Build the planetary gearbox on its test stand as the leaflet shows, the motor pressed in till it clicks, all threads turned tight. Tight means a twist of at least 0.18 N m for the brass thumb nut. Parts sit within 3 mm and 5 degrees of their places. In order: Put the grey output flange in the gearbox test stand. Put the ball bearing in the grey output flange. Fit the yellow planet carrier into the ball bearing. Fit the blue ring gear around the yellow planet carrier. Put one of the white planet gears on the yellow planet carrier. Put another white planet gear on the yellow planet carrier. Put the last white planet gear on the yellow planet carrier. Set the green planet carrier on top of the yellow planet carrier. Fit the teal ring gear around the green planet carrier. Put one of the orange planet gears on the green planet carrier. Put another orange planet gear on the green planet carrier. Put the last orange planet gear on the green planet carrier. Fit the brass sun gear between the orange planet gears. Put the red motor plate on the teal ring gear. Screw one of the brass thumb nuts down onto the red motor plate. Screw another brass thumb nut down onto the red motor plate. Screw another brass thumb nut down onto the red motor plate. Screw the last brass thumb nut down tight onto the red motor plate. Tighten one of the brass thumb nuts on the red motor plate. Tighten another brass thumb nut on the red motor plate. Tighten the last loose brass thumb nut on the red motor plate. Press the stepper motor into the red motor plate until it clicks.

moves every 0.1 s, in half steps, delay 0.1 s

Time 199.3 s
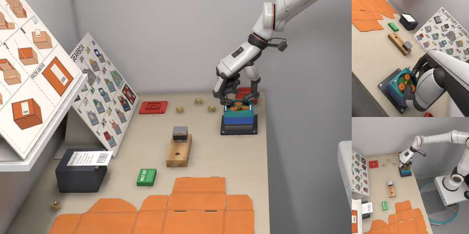C526 R533697669501600500402501479017t524539654i525593656m509563602r486556589l470555580e620581612

Rm500499502r500500503l501500503
Rl500500502
Rm500499502r499501502l500500502
hold
R501502502501496502500t500501500r500501502
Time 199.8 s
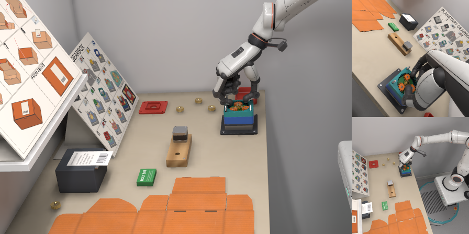C526 R533697669501600500402501479016t524540654i525593656m509562605r486556593l470555584e620581612

R503504500501490504500t500503499i500498499m500500498r500501499l500501499
R502506499499488506500t500502500i500498500m500501500r500501501l500501500
R502506499498490504500t500501500i500499500r500501500
R501506502498494501500t500502500i500498500m500500497r500500497l501500498
